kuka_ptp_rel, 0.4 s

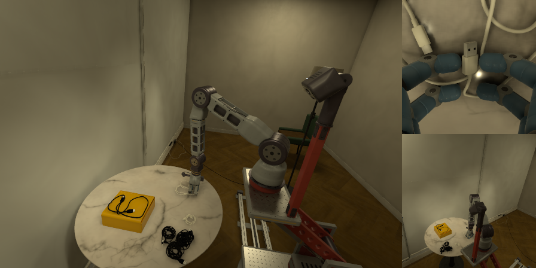R joints 23 61 124 2 -7 67, 594 -155 -2, 2 -1 -100, -3 -100 1, 16, tips 18 -15 131, 18 18 129, -18 15 130, -18 -17 130. Torso joints 513. Base. Camera 499 826 835, 8 -92 -39, -99 -13 9

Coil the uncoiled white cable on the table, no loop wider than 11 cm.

PTP_REL {A1 0.06, A2 0.01, A3 -0.04, A4 -0.04, A5 0.03, A6 -0.01}
GRIP(19.2)
SET_thumb({thumb_x 0.0, thumb_y -1.2, thumb_z 0.0})
SET_index({index_x 0.0, index_y 1.9, index_z -0.4})
SET_middle({middle_x 0.0, middle_y -5.7, middle_z 0.4})
SET_ring({ring_x 0.0, ring_y 5.3, ring_z -0.5})
